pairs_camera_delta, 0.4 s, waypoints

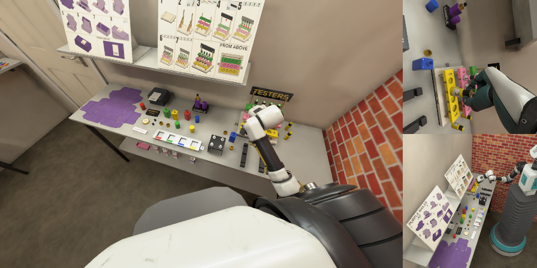R 288 -61 688, 48 36 80, -32 -78 54, 7, tips 16 30 124, 16 59 126, 7 45 63, -10 43 56, -22 42 50. Base. Head -14 55. Camera 711, 0 -57 -82

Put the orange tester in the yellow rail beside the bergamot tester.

position x=+0 y=+0 z=+0 grip=-7 thumb thumb_x=+1 thumb_y=+9 thumb_z=-2 index index_x=+1 index_y=-9 index_z=-3 middle middle_x=+0 middle_y=+0 middle_z=+0 ring ring_x=+0 ring_y=+0 ring_z=+0 little little_x=+1 little_y=-1 little_z=+1 | base forward=-29 left=-46 turn_left=+2.0
